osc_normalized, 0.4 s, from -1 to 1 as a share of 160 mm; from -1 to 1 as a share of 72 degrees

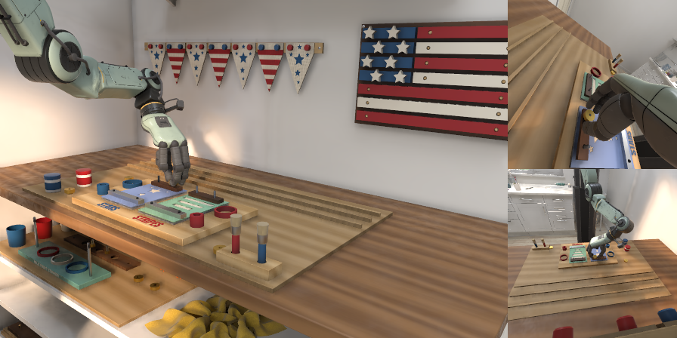R 529 277 69, -1 -3 -100, 13 -99 3, 29, tips 19 32 148, 31 80 150, 8 80 149, -13 48 78. Base. Camera 192 -825 380, 45 86 -24, 89 -45 2

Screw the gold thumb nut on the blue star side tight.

[-0.003, -0.005, -0.005, 0.002, -0.003, 0.477, 0.50, 0.000, 0.000, 0.000, 0.000, 0.000, 0.000, 0.000, 0.000, 0.000, 0.000, 0.000, 0.000, 0.000, 0.000, 0.000]
